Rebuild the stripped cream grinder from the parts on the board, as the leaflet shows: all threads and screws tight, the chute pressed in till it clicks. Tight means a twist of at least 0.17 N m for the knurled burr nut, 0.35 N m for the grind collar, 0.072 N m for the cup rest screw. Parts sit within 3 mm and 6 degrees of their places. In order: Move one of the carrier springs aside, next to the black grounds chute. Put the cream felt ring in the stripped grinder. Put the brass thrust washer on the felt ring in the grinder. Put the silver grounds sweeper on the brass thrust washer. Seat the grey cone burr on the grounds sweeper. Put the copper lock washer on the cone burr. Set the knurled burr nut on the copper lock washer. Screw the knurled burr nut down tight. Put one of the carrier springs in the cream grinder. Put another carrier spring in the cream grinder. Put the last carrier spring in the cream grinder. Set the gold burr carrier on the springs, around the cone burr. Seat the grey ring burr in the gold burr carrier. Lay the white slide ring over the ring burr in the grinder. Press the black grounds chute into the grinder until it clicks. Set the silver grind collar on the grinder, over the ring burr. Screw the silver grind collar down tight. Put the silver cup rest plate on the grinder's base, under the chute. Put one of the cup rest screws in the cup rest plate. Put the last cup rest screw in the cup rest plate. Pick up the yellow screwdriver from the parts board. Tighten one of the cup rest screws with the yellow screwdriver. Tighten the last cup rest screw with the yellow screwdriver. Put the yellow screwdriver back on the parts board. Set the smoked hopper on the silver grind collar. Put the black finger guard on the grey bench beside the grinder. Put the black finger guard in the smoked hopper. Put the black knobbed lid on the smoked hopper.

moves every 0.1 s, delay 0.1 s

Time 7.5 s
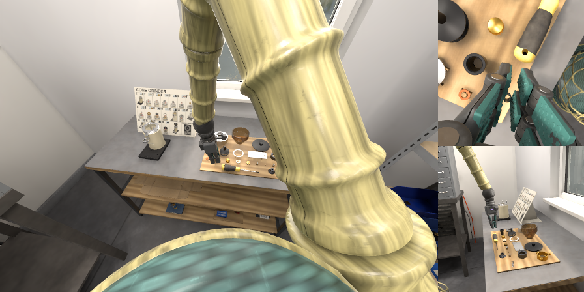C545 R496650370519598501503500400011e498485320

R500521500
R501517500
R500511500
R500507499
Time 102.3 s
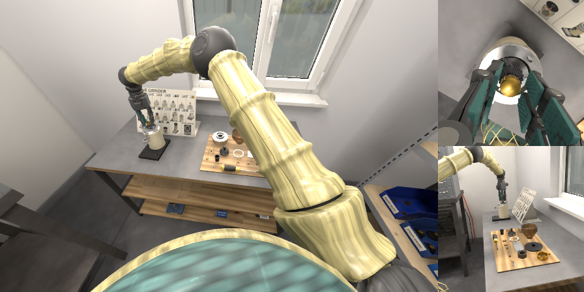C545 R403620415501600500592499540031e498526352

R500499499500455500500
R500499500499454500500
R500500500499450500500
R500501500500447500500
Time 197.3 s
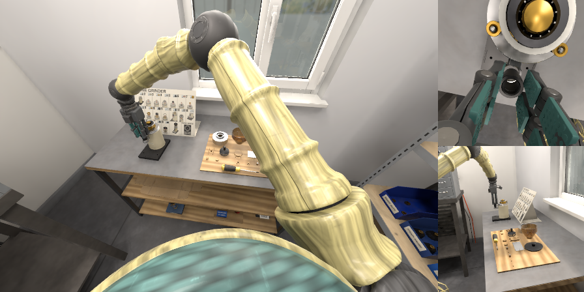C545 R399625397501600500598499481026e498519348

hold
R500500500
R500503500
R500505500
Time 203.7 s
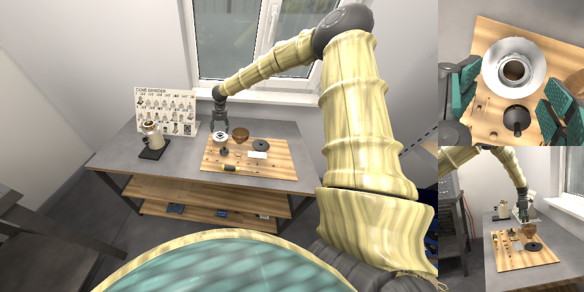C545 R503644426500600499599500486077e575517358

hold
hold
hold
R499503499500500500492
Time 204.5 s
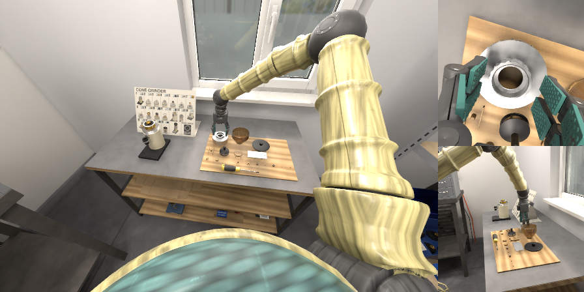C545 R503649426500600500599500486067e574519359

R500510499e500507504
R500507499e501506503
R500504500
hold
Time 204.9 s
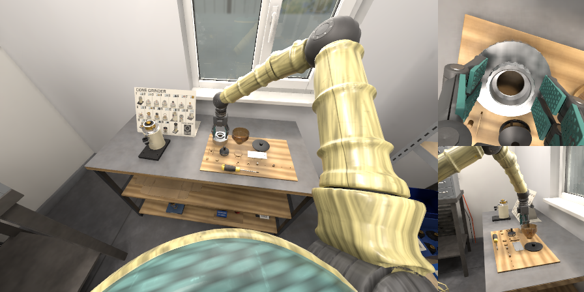C545 R503653426500600500599500486067e573521361

hold
R500500499500500500481
hold
hold
hold
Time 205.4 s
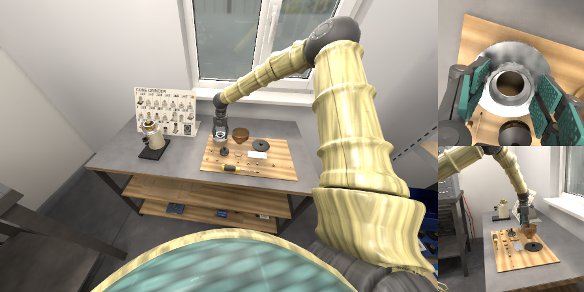C545 R503653426500600500599500486054e573522361

R499499500
R499496500
R500492500
R500486499
R500483499
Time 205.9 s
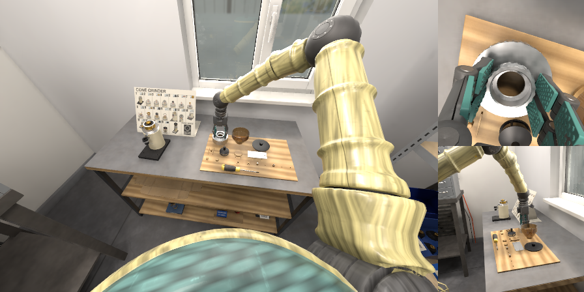C545 R503651426500600500599500486054e574520360

R499484500
R499489500
hold
hold
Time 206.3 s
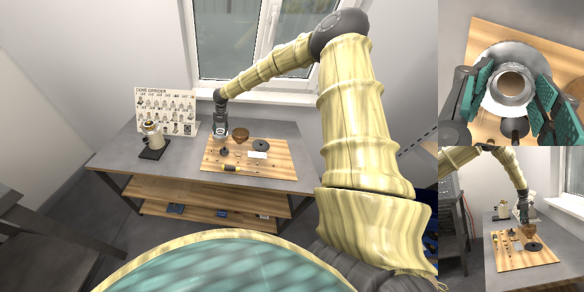C545 R503646426500600500599500486054e574517359

hold
R498492500
R496483499e503494496
R493469498e503488493
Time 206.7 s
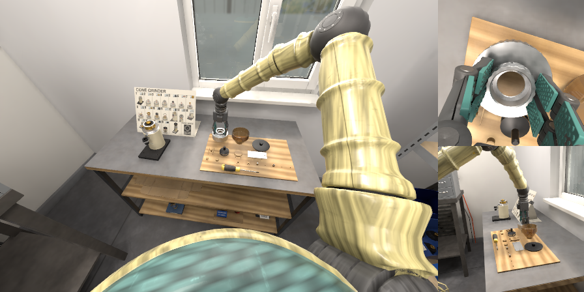C545 R503645426500600500599500486054e574517358

R489460497500498500500e501483490
R481456497500492500500e497484491
R473458497500482499500e494490495
R467466497500466499500e493499501
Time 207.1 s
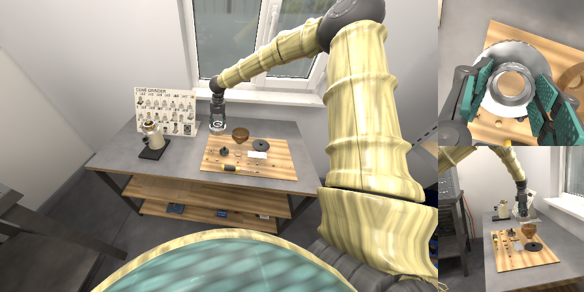C545 R498629426499600500600501491054e574511355

R463475496500453500500e493507506
R460480495500446500500e491513509
R458481495501445500500e487514510
R456482494501445501500e483513510
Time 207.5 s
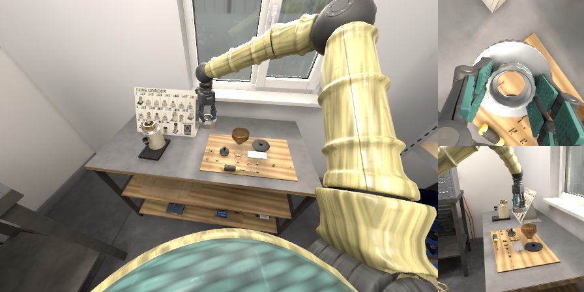C545 R482617424500600500585500553054e571513357

R455482494500445501500e480513510
R456483495500445500500e478515510
R457484495500445500500e476515509
R458485495501445500500e474515508
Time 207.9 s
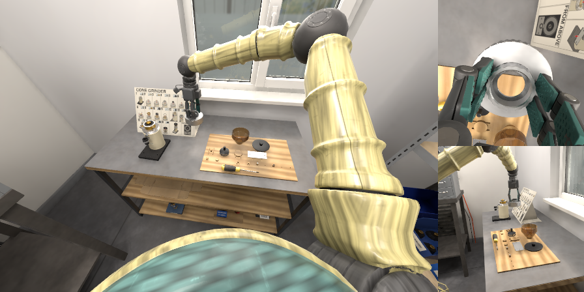C545 R461609422500600499508501600054e559521362

R458486494501445500500e471515508
R457489494500445500500e469515507
R455490495500446500500e467515505
R454492495500446500500e463516504
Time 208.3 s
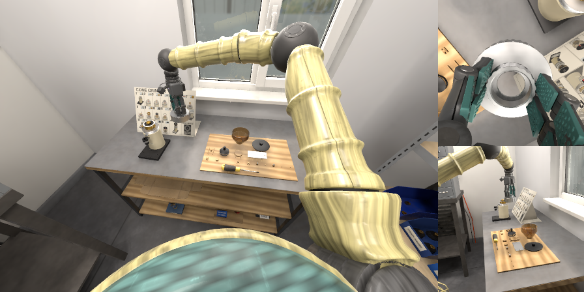C545 R445604420500600499440501580054e550525365

R454494494500447500500e461516502
R454495494501448501500e460516501
R455498494501448500500e459517499
R456499495501449500500e459517497
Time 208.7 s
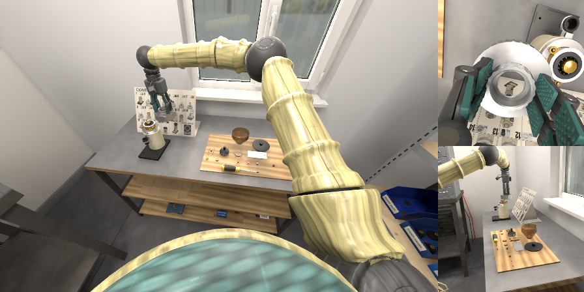C545 R423601418501600499400501502054e528535366

R457500495501450500500e460521497
R464506495500457500500e465522497
R473514497500469500500e473518497
R483517498501482500500e484515499
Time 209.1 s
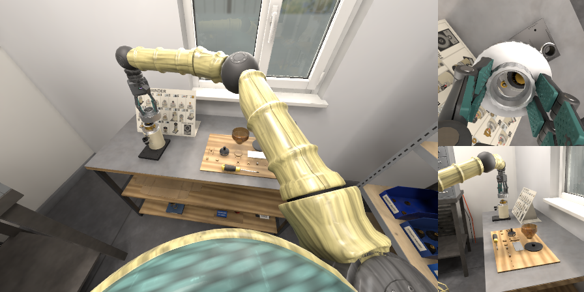C545 R407602416502600499418501443054e515541365

R492516499501492501500e494510501
R498510499
R501503499
hold
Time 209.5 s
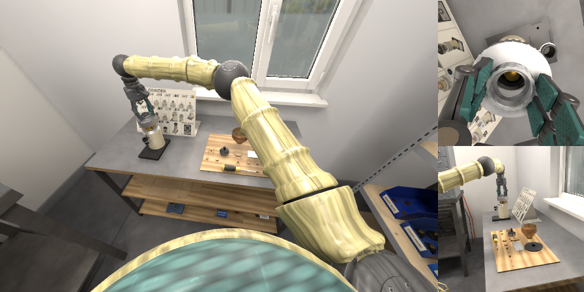C545 R402609416501600500429501430054e511546365

hold
R500500500
R500502499
R500505499
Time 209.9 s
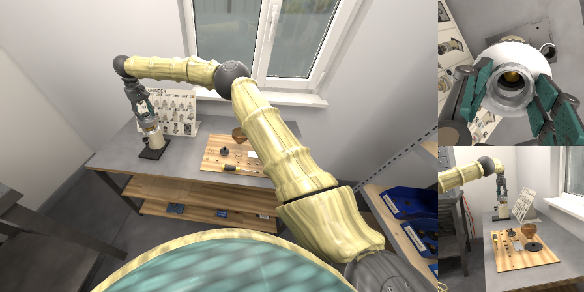C545 R402609416501600500429501430054e511546365

R499506499
R500507499
R500509499
R500510500
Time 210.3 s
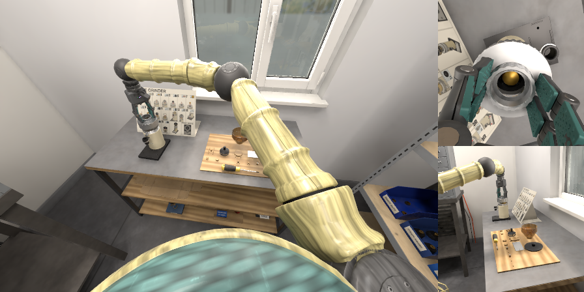C545 R402612415501600500429501430054e511547365

R500510500
R500508500
R500504499
R500500500
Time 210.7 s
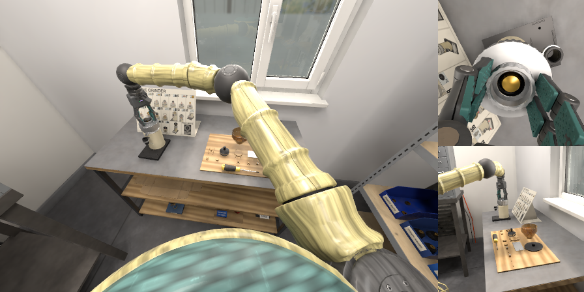C545 R402616415501600500429501430054e511549366

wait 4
R500500500500512500500
R500500500500533500500
R500500500500547500500
R500500500500551500500
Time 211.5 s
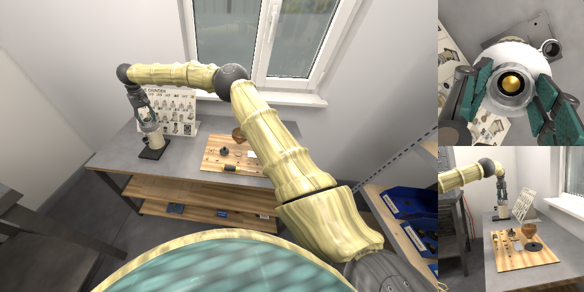C545 R402617415501600500410501456054e510546365

R500500500501552500500e498491497
R500500500501552500500
R500500500501552500500e498492497
R500500500501552500500
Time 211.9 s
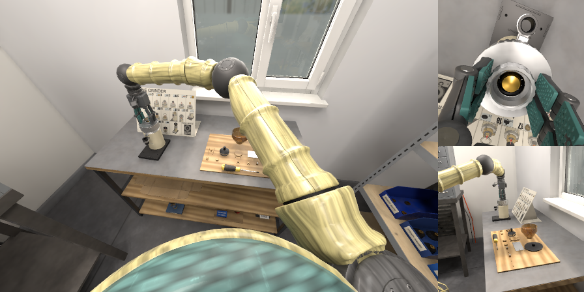C545 R402617415501600500405502532054e509543363

R500500500501552500500
R500500500501551500500e497491496
R500500500501551500500
R500500500501552500500
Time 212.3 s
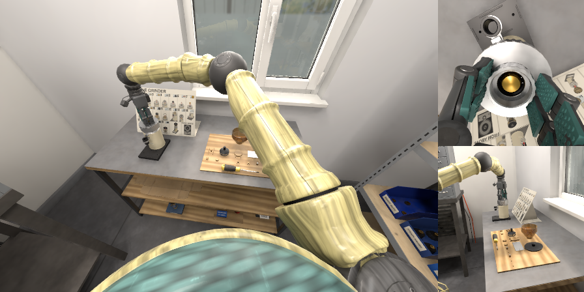C545 R402617415502600499455501590054e507539361

R500500500501552500500e496490495
R500499500501552500500
R500499500501553500500
R500499500501554499500e493488492
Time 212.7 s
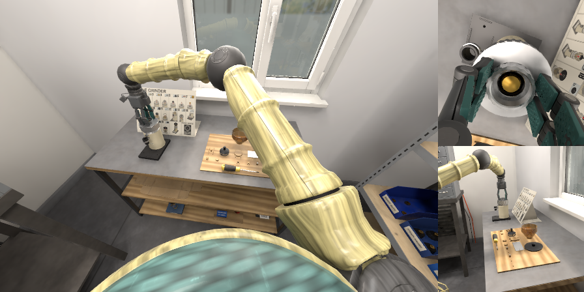C545 R402617415501600499522501597054e506535360

R499499500501554499500
R499499500501555499500e491489492
R499499500501555499500
R499499500501554499500
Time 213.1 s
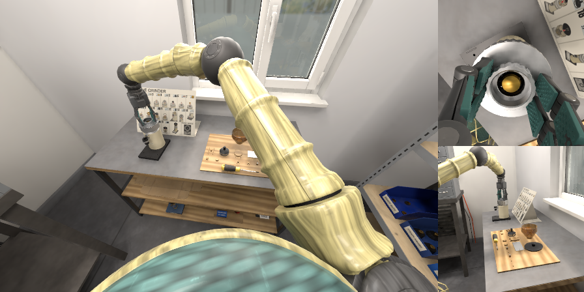C545 R402617415501600499587500550054e503531357

R499499500501554499500e489489489
R499499500501555499500
R499499501501554499500
R499499501501554499500e487491489
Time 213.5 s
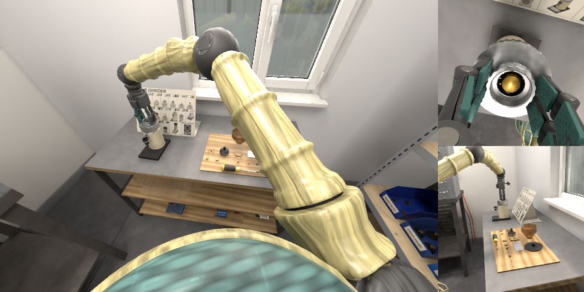C545 R402617415501600499592499461054e497524351

R499499501501555499500
R499499501500556500500
R499499501501557500500e486492488
R499499501501556499500
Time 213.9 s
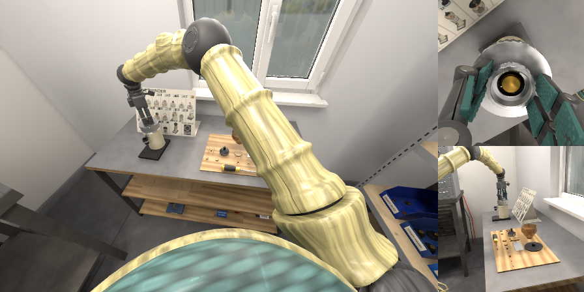C545 R402617416501600499543499410054e493521347

R499499501501538500500
R499499501501514500500
hold
R500499501501500500500
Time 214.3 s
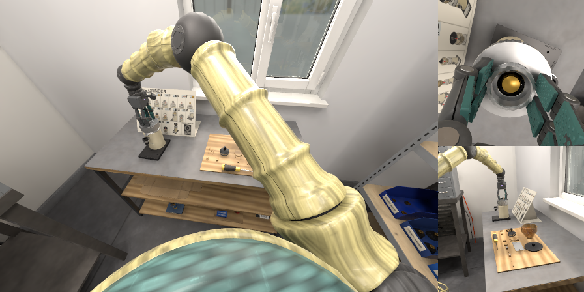C545 R403617416502600499488499401054e489519343

R500499501501500500510
hold
hold
hold
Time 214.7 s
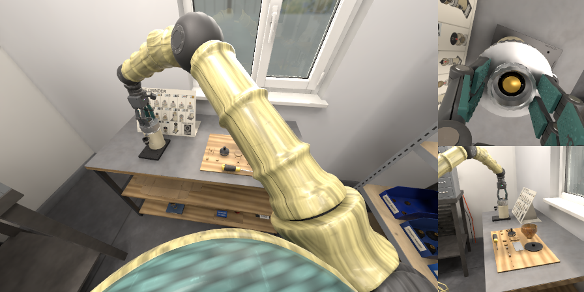C545 R403617416502600499488500401065e489519343

R499499499500498500500
R499499499500481500500
R500500499500459500500e512505511
R502501499500447500500
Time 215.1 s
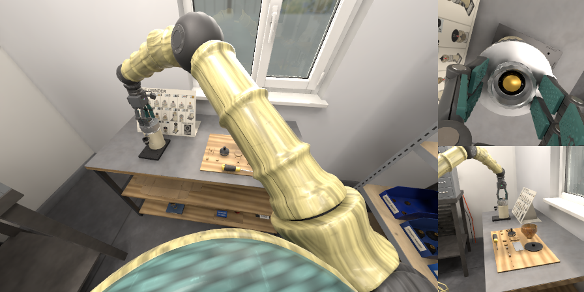C545 R402617416502600500500500400064e490519344

R502500500499445500500
R500500500499445500500e513512513
R499500500499445500500
R500501500499444500500e512512512
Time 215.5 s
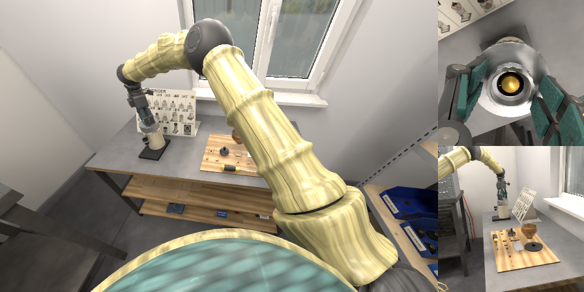C545 R402617415501600500579499439064e497524351

R500499500500445500500
R500500499500445500500e511512511
R500500499500446500500
R500500500499447500500
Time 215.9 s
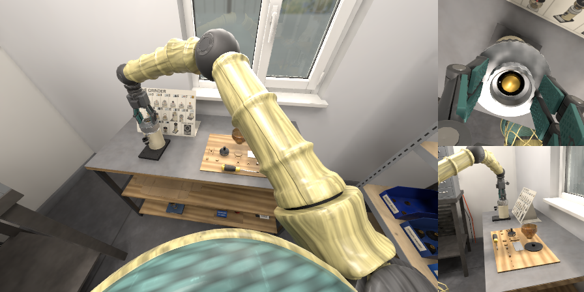C545 R402617415502600500600498508064e501527354

R500500500499448500500e509514510
R499500500500447500500e511518513
R500501500500447500500
R500500500500447500500e507513508
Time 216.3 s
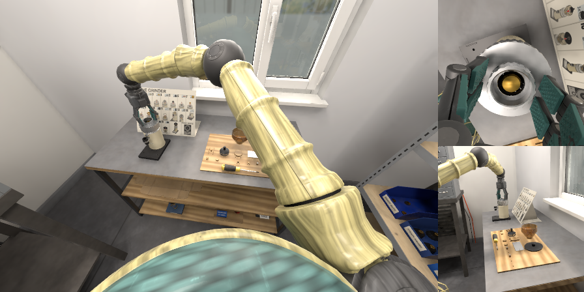C545 R402617415501600500564499577064e505533359

R500500499500447500500
R500500500499447500500
R500500500499447500500e504511505
R500500500500447500500
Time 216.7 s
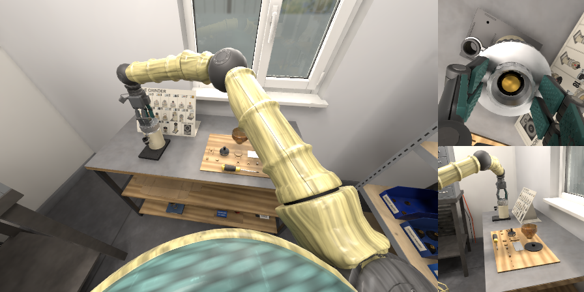C545 R402617416501600500489501599064e507538361

R500500500500448500500e504510505
R500500499500447500500
R500501499500447500500e504511505
R500500500500448500500
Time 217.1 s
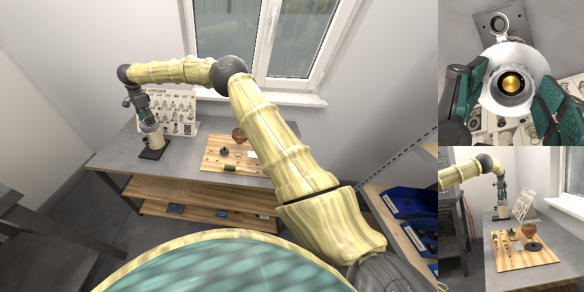C545 R402617415501600500421501561064e509543363

R500500500499452500500
R500499500500469500500
R500500500500489500500
R500499500500498500500e501503501
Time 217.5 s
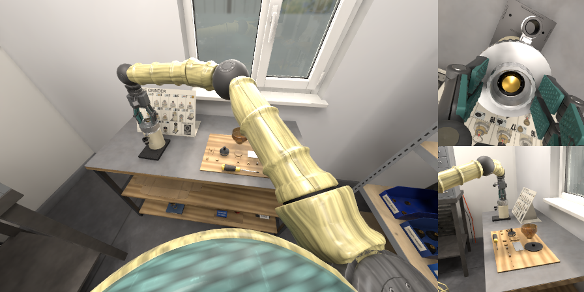C545 R402617415501600500400501500064e510545364

hold
hold
R500500499500500500482
hold
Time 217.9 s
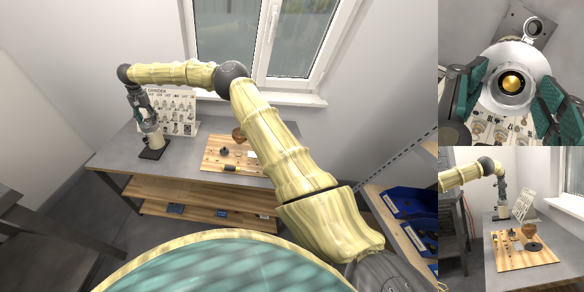C545 R402617415501600500400501498064e510546365

hold
hold
hold
hold
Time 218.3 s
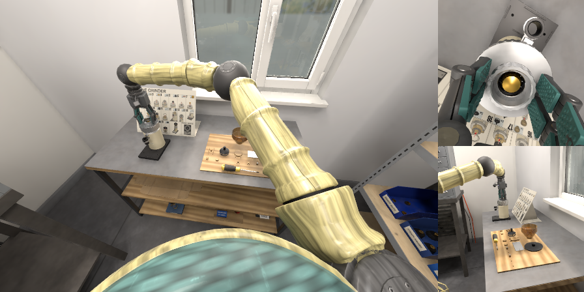C545 R402617415501600500400501498054e510546365

R500500500500503500500
R500500500500520500500e497490496
R500500500500540500500
R500500500501551499500e496489495
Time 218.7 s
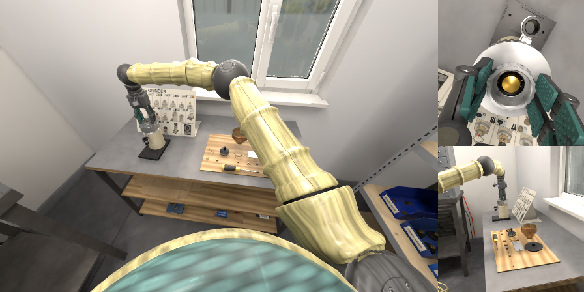C545 R402617415501600499401501510054e509544364

R500500500501553499500
R500500500501553500500
R500500500501553500500e496490495
R500500500501553500500
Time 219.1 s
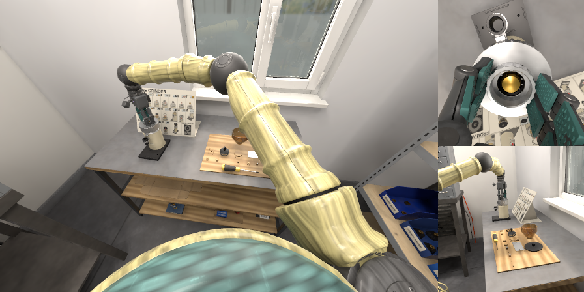C545 R402617415501600499436501577054e508540362

R500500500501554500500e496489494
R500500500501553500500
R500500500501553500500e494489494
R500500500501553499500
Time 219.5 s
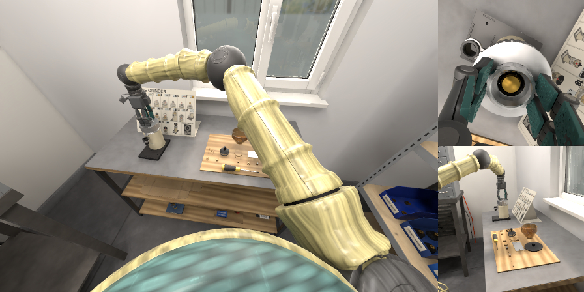C545 R402617415501600499512501599054e506535360

R500499500501552499500e492489492
R500499500501553499500
R500499500501553499500e492488491
R500499500501552499500
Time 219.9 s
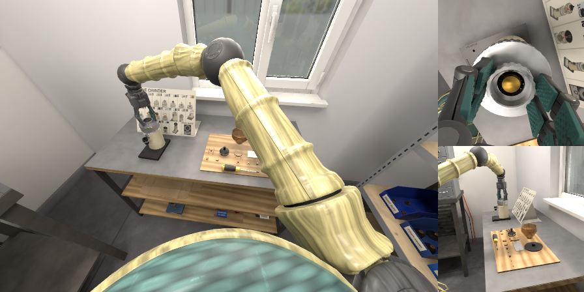C545 R402617415501600499580500560054e503530356

R500499500501553499500
R500499500501555499500e489489489
R500499500501556499500
R500499500501556499500
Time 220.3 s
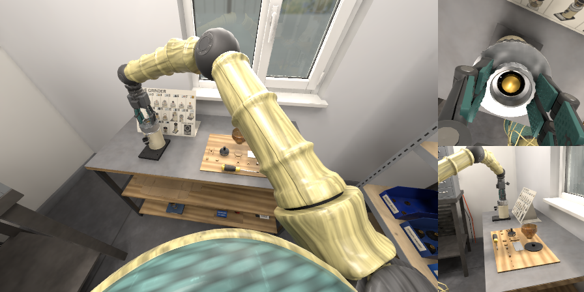C545 R403617416500600499599499484054e499526353

R500499500501555499500e486490488
R500499500500555499500
R500499500500555499500
R500500500500555499500e484493487
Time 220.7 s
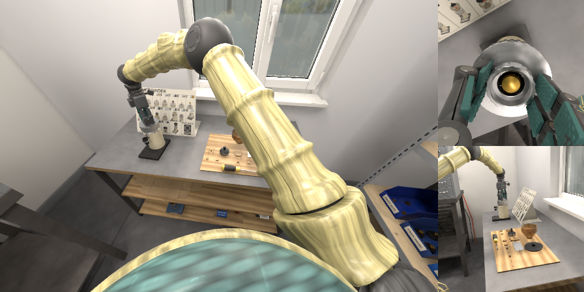C545 R402617415500600500545499411054e492520346

R500500500500551499500
R500499500500530499500
R500499500500510499500
hold
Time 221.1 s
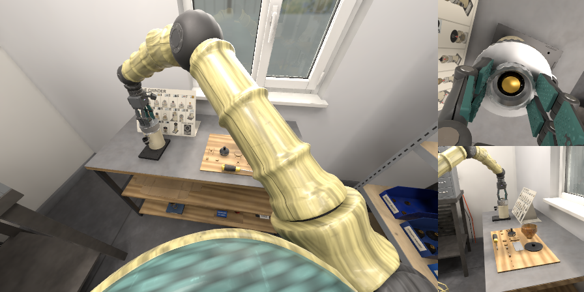C545 R403617416501600500489500401054e488518342

hold
R500499500500500500510
hold
hold
